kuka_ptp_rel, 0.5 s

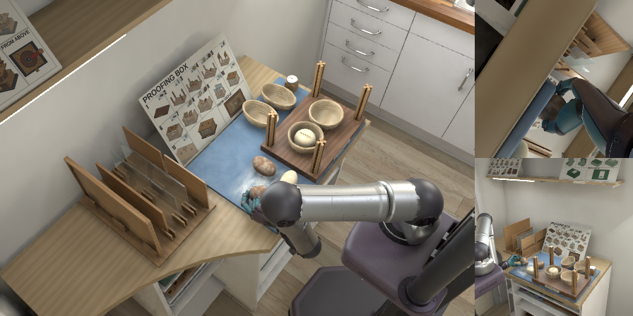R joints -50 77 -6 121 51 -94 -70, 464 113 63, 75 -65 -7, 65 76 0, 56, tips 16 11 124, 24 82 125, 7 81 125, -10 43 56, -22 42 51. Torso joints 812. Base. Camera 37 675 1283, 39 -42 -82, -74 -67 -1

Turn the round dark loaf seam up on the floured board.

PTP_REL {A1 0.08, A2 0.77, A3 -0.01, A4 -0.57, A5 -0.01, A6 -0.10, A7 0.15}
GRIP(40.5)
